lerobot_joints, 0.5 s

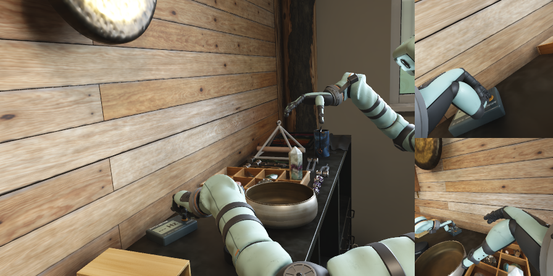R joints 43 80 22 122 115 -69 78, 523 -234 240, 17 77 -61, 96 1 28, 81, tips 13 -10 103, 18 89 104, 3 90 105. L joints 84 49 -49 87 -158 51 -132, 762 82 34, 39 -37 -84, -89 9 -45, 0, tips 18 -38 67, 14 -41 105, 5 -36 63. Torso joints 73. Camera 336 741 372, 45 -87 -18, -89 -45 -8
{"right_j1.pos": 43.0, "right_j2.pos": 80.0, "right_j3.pos": 22.2, "right_j4.pos": 121.8, "right_j5.pos": 115.1, "right_j6.pos": -69.4, "right_j7.pos": 77.8, "right_grip.pos": 100, "right_thumb_x.pos": 12.6, "right_thumb_y.pos": -10.3, "right_thumb_z.pos": 103.3, "right_index_x.pos": 17.8, "right_index_y.pos": 89.0, "right_index_z.pos": 104.3, "right_middle_x.pos": 3.4, "right_middle_y.pos": 89.6, "right_middle_z.pos": 105.3, "left_j1.pos": 84.3, "left_j2.pos": 48.8, "left_j3.pos": -49.0, "left_j4.pos": 86.8, "left_j5.pos": -158.4, "left_j6.pos": 51.0, "left_j7.pos": -131.5, "left_grip.pos": 0, "left_thumb_x.pos": 18.0, "left_thumb_y.pos": -37.5, "left_thumb_z.pos": 67.2, "left_index_x.pos": 14.3, "left_index_y.pos": -41.0, "left_index_z.pos": 104.9, "left_middle_x.pos": 5.1, "left_middle_y.pos": -36.4, "left_middle_z.pos": 62.6, "t1.pos": 73.3}

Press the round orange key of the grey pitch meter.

{"right_j1.pos": 43.1, "right_j2.pos": 80.1, "right_j3.pos": 22.4, "right_j4.pos": 121.9, "right_j5.pos": 115.3, "right_j6.pos": -69.5, "right_j7.pos": 77.9, "right_grip.pos": 100, "right_thumb_x.pos": 12.6, "right_thumb_y.pos": -10.3, "right_thumb_z.pos": 103.3, "right_index_x.pos": 17.8, "right_index_y.pos": 89.0, "right_index_z.pos": 104.3, "right_middle_x.pos": 3.4, "right_middle_y.pos": 89.6, "right_middle_z.pos": 105.3, "left_j1.pos": 90.1, "left_j2.pos": 53.5, "left_j3.pos": -47.7, "left_j4.pos": 92.3, "left_j5.pos": -153.7, "left_j6.pos": 59.3, "left_j7.pos": -134.6, "left_grip.pos": 0, "left_thumb_x.pos": 17.9, "left_thumb_y.pos": -37.5, "left_thumb_z.pos": 67.0, "left_index_x.pos": 14.2, "left_index_y.pos": -39.7, "left_index_z.pos": 104.5, "left_middle_x.pos": 5.2, "left_middle_y.pos": -36.1, "left_middle_z.pos": 62.7, "t1.pos": 72.8}
